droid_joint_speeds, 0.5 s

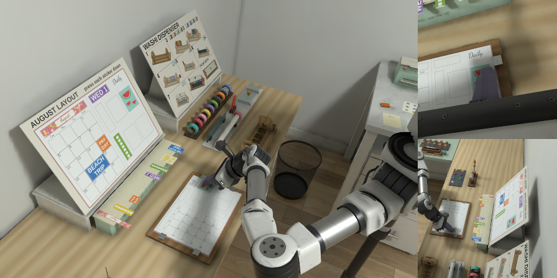R joints -43 82 105 129 145 73 -79, 704 -183 32, 61 -20 -77, -31 -95 0, 0. Torso joints 612. Camera 645 632 908, 6 -76 -65, -99 -14 7

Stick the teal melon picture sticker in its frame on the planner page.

[0.04, -0.02, -0.01, -0.10, -0.01, -0.04, 0.04, 1.00, 0.000]
